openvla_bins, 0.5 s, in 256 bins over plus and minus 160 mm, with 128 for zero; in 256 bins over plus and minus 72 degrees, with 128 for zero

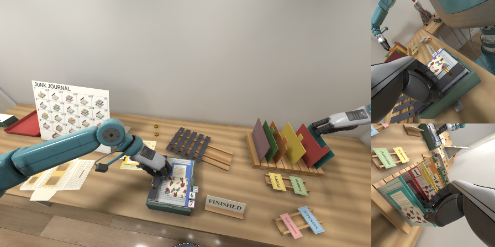R 550 33 534, 7 45 89, -99 -7 11, 12, tips 16 33 124, 22 60 125, 4 61 125. L -99 184 475, 3 72 69, -98 -10 14, 20, tips 15 -29 125, 22 -64 126, 4 -64 126. Base. Head -7 44. Camera 551, 0 -72 -69

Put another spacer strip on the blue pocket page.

128 128 128 128 128 128 0 127 133 128 128 121 128 128 121 128 128 128 128 128 128 128 67 127 137 130 128 123 129 128 124 129 128 128 128 128 128
